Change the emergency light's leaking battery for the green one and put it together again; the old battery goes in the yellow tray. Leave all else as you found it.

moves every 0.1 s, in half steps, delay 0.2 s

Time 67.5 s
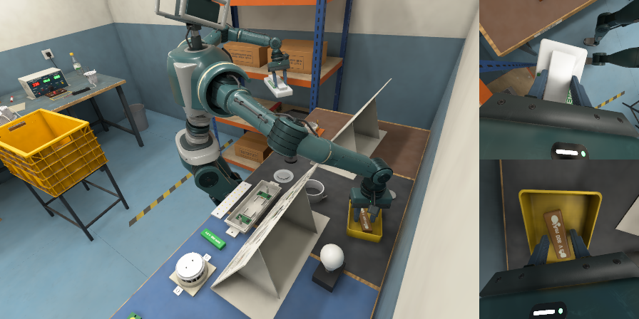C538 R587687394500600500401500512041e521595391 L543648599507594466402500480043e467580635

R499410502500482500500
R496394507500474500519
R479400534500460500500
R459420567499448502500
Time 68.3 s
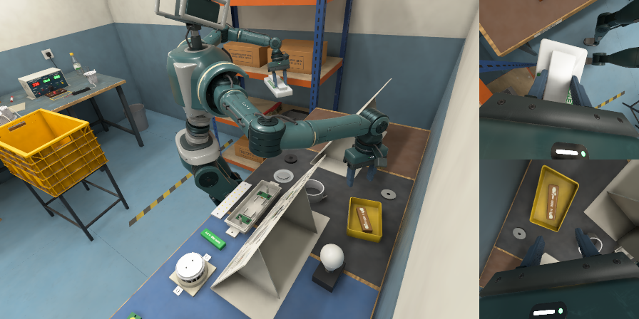C538 R579653407501600500405501469060e508589384 L543647599507594466402500480043e467580635

R431504619500442503500
R432504621500442503500
R440502624502438501500
R448502626502436501500
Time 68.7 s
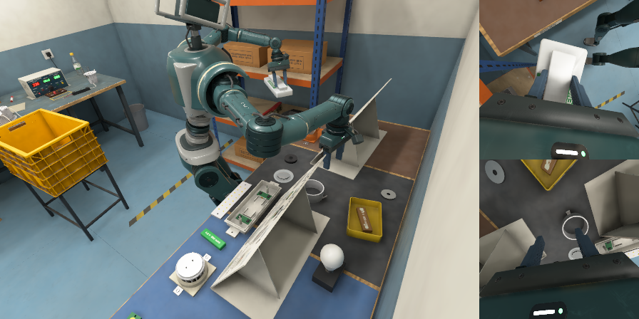C538 R565652432501600499427500432060e508589384 L543647599507594466402500480043e468580635

R464502629502440501500e594504553 Le501500498
R479502631502444501500
R496506632502442501500
R507520626500444503500
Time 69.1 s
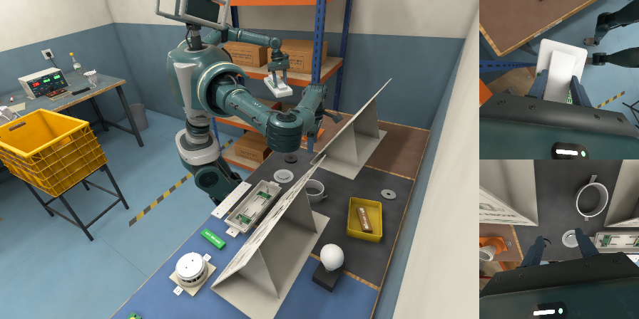C538 R554653460500600500465500406060e523591392 L543647599507594467402500480043e468580635

R513542600500458500500
R509562567503474500500
R504564535503488500500
R504552511
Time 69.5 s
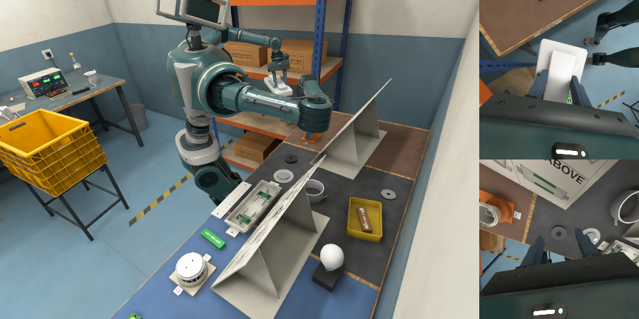C538 R555657486500600499503499400060e544593412 L543648599507594466402500480043e467580635

R502530501
hold
R498502499
hold
